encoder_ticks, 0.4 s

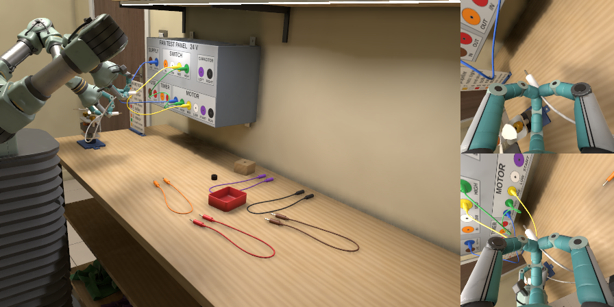R joints 134 33 -101 133 -130 89 81, 469 -81 285, 74 15 -65, -67 10 -74, 1, tips 0 -6 130, 9 4 133, -9 4 133. L joints 128 26 -117 137 -143 92 -21, 484 116 171, 71 5 -71, -19 -95 -26, 1, tips 0 11 132, 5 -2 129, -8 -6 133. Torso joints 240. Base. Camera -95 -1374 533, 59 74 -31, 79 -61 5
3578,2425,899,3561,574,3055,2971,1,0,-6,130,9,4,133,-9,4,133,3510,2347,714,3604,420,3094,1813,1,0,11,132,5,-2,129,-8,-6,133,240,0,0,2048

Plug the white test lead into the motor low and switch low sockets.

3575,2513,864,3558,543,3016,2938,0,0,1,126,-6,-4,121,5,-3,122,3593,2406,813,3557,530,3019,1696,0,0,4,127,-1,1,125,2,1,125,240,0,0,2048
